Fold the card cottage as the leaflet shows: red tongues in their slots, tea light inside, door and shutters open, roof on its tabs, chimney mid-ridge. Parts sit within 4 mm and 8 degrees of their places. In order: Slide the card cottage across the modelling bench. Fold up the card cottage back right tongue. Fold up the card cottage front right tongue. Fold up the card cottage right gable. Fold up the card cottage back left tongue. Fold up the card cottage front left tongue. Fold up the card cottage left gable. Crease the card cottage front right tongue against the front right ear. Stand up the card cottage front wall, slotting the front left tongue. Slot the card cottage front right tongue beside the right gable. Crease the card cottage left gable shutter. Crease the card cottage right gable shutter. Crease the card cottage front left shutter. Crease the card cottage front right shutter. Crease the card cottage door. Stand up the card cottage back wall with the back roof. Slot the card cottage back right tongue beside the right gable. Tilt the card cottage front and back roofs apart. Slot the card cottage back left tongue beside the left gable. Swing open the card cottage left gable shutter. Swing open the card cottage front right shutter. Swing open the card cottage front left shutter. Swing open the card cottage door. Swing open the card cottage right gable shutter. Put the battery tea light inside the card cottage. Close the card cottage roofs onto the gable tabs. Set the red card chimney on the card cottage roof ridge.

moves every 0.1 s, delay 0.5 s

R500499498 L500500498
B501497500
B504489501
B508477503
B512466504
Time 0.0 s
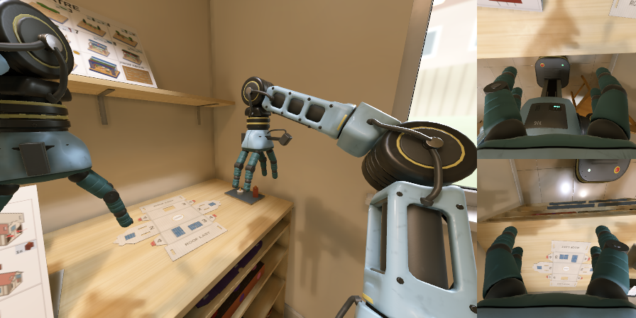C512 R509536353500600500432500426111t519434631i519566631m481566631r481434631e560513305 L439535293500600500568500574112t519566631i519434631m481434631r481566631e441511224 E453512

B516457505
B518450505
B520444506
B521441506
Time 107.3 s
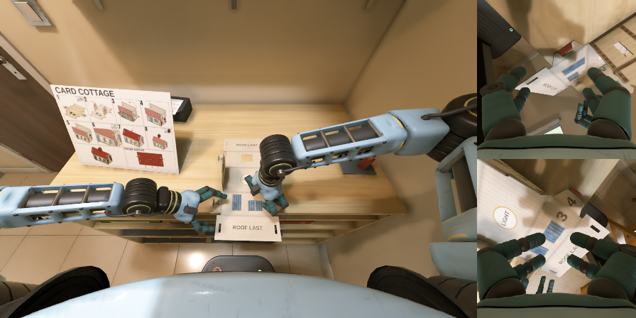C554 R518619296500600501545501411024t519482609i519523610m481520609r481478610e593543293 L481626292562578511542455579090t519553631i519447631m481447631r481553631e380556270 E500554

R518503496500539500500t500501500i500497500m500499500r500502500 L505504506517519523500
R517504496499538500500 L499506506517520523500
R516506497499538499500t500498501i500501502 L496507506517520523500
R515509498498538498500 L496507506517520523500
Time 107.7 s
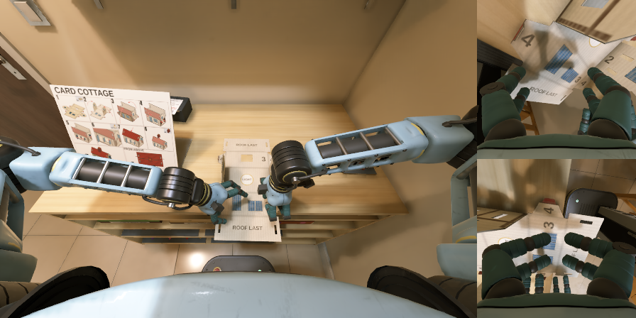C554 R524619294500600500503501400013t519486609i519516609m481515609r481485609e598544288 L493623295543589516568456558090t519553631i519447631m481447631r481553631e398554290 E500554

R512513499498538497500 L495507506516519523500
R510517500497538497500 L496507506516518522500
R509519501496538497500e501509499 L496507506514517520500
R508519501496537497500e501507499 L497509504512513516500
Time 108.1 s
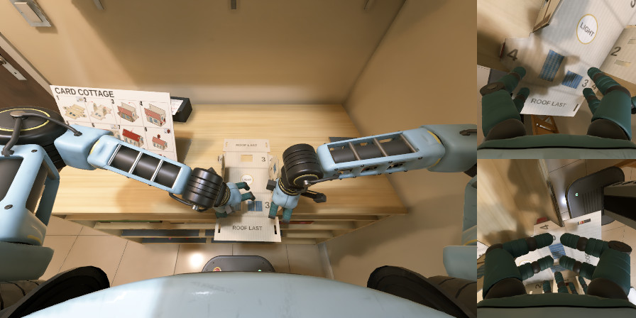C554 R530621293500600500460500408008t519488609i519513609m481512608r481488608e603546284 L495625298524594526589468533090t519553631i519447631m481447631r481553631e412549298 E500554

R507518501496534497500 L497512502508509510500
R506515500497529497500 L498514500
R504512501498523498500 L498514499501502502500
R503508500499516499500 L499511499
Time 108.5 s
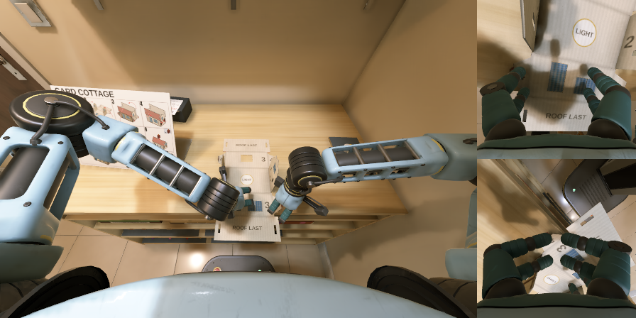C554 R534625293502600497425499433010t519487609i519513609m481513609r481487609e605549283 L493627300508592539599488509090t519553631i519447631m481447631r481553631e424546302 E500554

R501504500499509499500
R500502500
hold
Lm500501501
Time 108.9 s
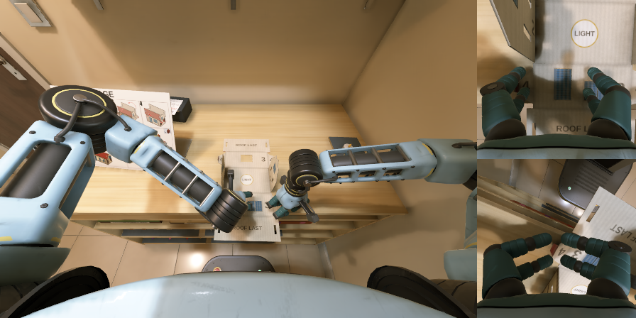C554 R536631293503600491406500465010t519487609i519513609m481513609r481487609e605551282 L492631301501588547600499498090t519553631i519447631m481447631r481553631e430547303 E500554

Lr500501501
hold
hold
R499499500
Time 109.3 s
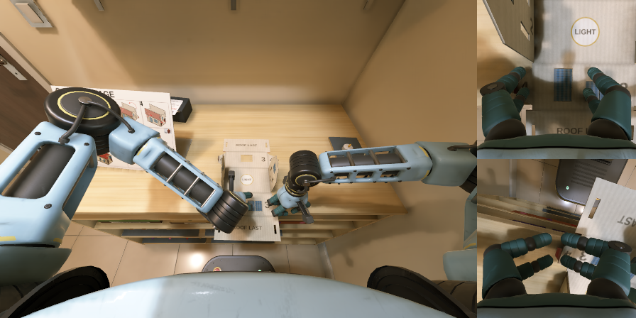C554 R537633294503599490403500476010t519487609i519513609m481513609r481487609e605552283 L492632302501588547600500498090t519553631i519447631m481446630r481553631e430547303 E500554

R498498500 Lm500501502
Lr500502501
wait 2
R499505501
R499510502501500499500 Lr500502500
R499512502
